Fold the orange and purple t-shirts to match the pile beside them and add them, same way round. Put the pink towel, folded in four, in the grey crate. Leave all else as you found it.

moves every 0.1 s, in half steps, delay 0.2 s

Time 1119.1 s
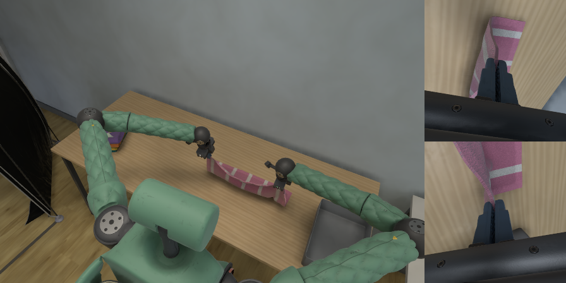C544 R589782470512595529546469583003e658698358 L500783518518595525545469584003e367701495

R475532452507500497500e503520495 L477530453507500497500e490516497
R475530452 L476530451507500497500e489516496
R475528452504500498500 L476528451e489524496
R476530451505500496500 L473530451504500498500e485526493
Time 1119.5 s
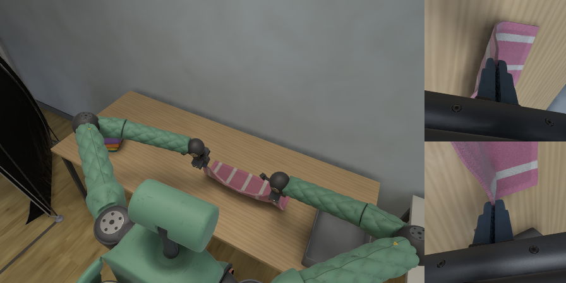C544 R583790460514593533545464582003e660703355 L495790509520593530544464582003e362705493

R478526456 L476524458504500498500e487518494
R481520463504500498500 L481520463504500498500
R485514470 L487514471
R491510476503500499500 L491510476503500499500
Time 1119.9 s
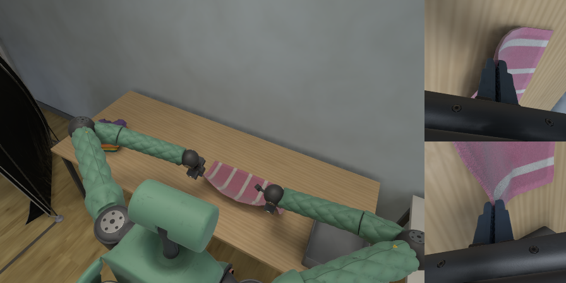C544 R578796451516592536544461581003e661706353 L490797499522592533543461581003e357709491

R496504488 L496502488
R499500495
hold
hold
